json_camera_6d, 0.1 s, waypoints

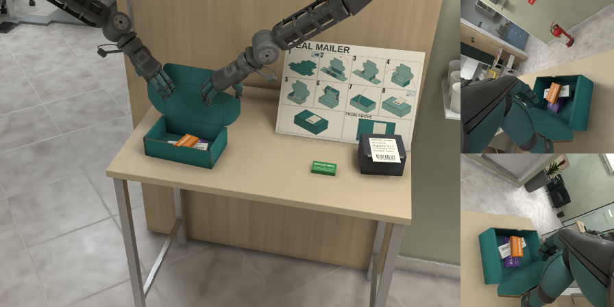R -22 -158 1640, -12 51 85, -95 18 -24, 73, tips 15 3 125, 21 90 126, 4 91 125, -13 91 122. L -220 -194 1699, 34 61 71, -56 -48 68, 73, tips 15 -3 124, 21 -91 126, 4 -91 125, -13 -91 121. Base. Camera 1807, -1 -81 -59
{"right": {"position": [-0.022, -0.158, 1.640], "rotation": [0.277, 0.841, -0.465, -0.954, 0.181, -0.240], "gripper": 0.073, "thumb": [0.015, 0.003, 0.125], "index": [0.021, 0.090, 0.126], "middle": [0.004, 0.091, 0.125], "ring": [-0.013, 0.091, 0.122]}, "left": {"position": [-0.220, -0.194, 1.699], "rotation": [-0.754, 0.632, -0.176, -0.559, -0.479, 0.677], "gripper": 0.073, "thumb": [0.015, -0.003, 0.124], "index": [0.021, -0.091, 0.126], "middle": [0.004, -0.091, 0.125], "ring": [-0.013, -0.091, 0.121]}, "base": [0.000, 0.000, 0.000]}

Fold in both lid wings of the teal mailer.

{"right": {"position": [-0.024, -0.150, 1.645], "rotation": [0.238, 0.850, -0.471, -0.966, 0.158, -0.203], "gripper": 0.073, "thumb": [0.015, 0.004, 0.125], "index": [0.021, 0.090, 0.126], "middle": [0.004, 0.090, 0.125], "ring": [-0.013, 0.091, 0.122]}, "left": {"position": [-0.219, -0.187, 1.702], "rotation": [-0.728, 0.656, -0.199, -0.596, -0.463, 0.656], "gripper": 0.073, "thumb": [0.015, -0.003, 0.124], "index": [0.021, -0.091, 0.126], "middle": [0.004, -0.091, 0.125], "ring": [-0.013, -0.091, 0.121]}, "base": [0.000, 0.000, 0.001]}
